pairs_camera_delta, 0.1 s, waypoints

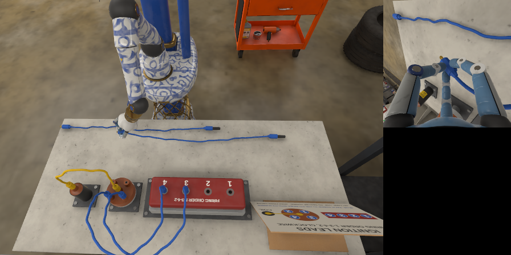R -328 17 1064, -49 42 76, 79 58 19, 13, tips 0 -11 143, 17 4 145, -15 6 146. Base. Camera 1014, -3 -52 -85

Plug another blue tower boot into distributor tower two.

position x=+0 y=+24 z=-44 rotation rx=-8.7 ry=+13.4 rz=+6.0 grip=-12 thumb thumb_x=+0 thumb_y=+1 thumb_z=+0 index index_x=-16 index_y=-1 index_z=-7 middle middle_x=+15 middle_y=-4 middle_z=-8 | base forward=+0 left=+0 turn_left=+0.0
